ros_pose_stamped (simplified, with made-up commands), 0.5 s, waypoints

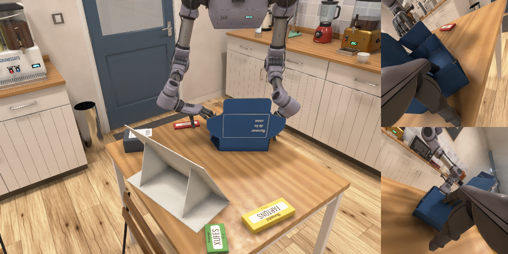R 329 -154 121, -3 42 -91, -6 90 42, 95, tips 15 -8 124, 26 102 126, 5 102 126, -16 103 122, -39 98 105. L 300 154 17, 0 -1 -100, -6 100 -1, 96, tips 15 12 123, 25 -98 126, 5 -106 125, -16 -106 122, -40 -102 103. Base. Camera 1527 -46 810, -85 -12 -51, -12 99 -4
right_pose: {position: {x: 0.3287, y: -0.1539, z: 0.1208}, orientation: {x: 0.031, y: -0.976, z: -0.216, w: 0.006}}
right_gripper: {position: 0.0952}
right_thumb: {thumb_x: 0.0148, thumb_y: -0.0082, thumb_z: 0.1242}
right_index: {index_x: 0.0255, index_y: 0.1016, index_z: 0.1256}
right_middle: {middle_x: 0.0050, middle_y: 0.1024, middle_z: 0.1256}
right_ring: {ring_x: -0.0158, ring_y: 0.1026, ring_z: 0.1222}
right_little: {little_x: -0.0388, little_y: 0.0980, little_z: 0.1053}
left_pose: {position: {x: 0.2998, y: 0.1541, z: 0.0166}, orientation: {x: -0.030, y: 1.000, z: -0.005, w: 0.001}}
left_gripper: {position: 0.0960}
left_thumb: {thumb_x: 0.0152, thumb_y: 0.0122, thumb_z: 0.1230}
left_index: {index_x: 0.0252, index_y: -0.0982, index_z: 0.1263}
left_middle: {middle_x: 0.0050, middle_y: -0.1059, middle_z: 0.1255}
left_ring: {ring_x: -0.0161, ring_y: -0.1062, ring_z: 0.1221}
left_little: {little_x: -0.0397, little_y: -0.1019, little_z: 0.1033}
base: {forward: 0.0000, left: 0.0000, turn_left: 0.000}

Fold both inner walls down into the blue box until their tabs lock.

right_pose: {position: {x: 0.3281, y: -0.1403, z: 0.1249}, orientation: {x: 0.031, y: -0.975, z: -0.218, w: 0.007}}
right_thumb: {thumb_x: 0.0148, thumb_y: -0.0079, thumb_z: 0.1242}
right_index: {index_x: 0.0251, index_y: 0.1019, index_z: 0.1255}
right_middle: {middle_x: 0.0050, middle_y: 0.1019, middle_z: 0.1255}
right_ring: {ring_x: -0.0159, ring_y: 0.1020, ring_z: 0.1221}
right_little: {little_x: -0.0390, little_y: 0.0985, little_z: 0.1049}
left_pose: {position: {x: 0.2996, y: 0.1541, z: 0.0139}, orientation: {x: -0.032, y: 0.999, z: 0.001, w: -0.001}}
left_thumb: {thumb_x: 0.0155, thumb_y: 0.0117, thumb_z: 0.1226}
left_index: {index_x: 0.0252, index_y: -0.0977, index_z: 0.1260}
left_middle: {middle_x: 0.0050, middle_y: -0.1075, middle_z: 0.1259}
left_ring: {ring_x: -0.0160, ring_y: -0.1057, ring_z: 0.1220}
left_little: {little_x: -0.0400, little_y: -0.1015, little_z: 0.1032}
base: {forward: 0.0001, left: 0.0000, turn_left: 0.000}
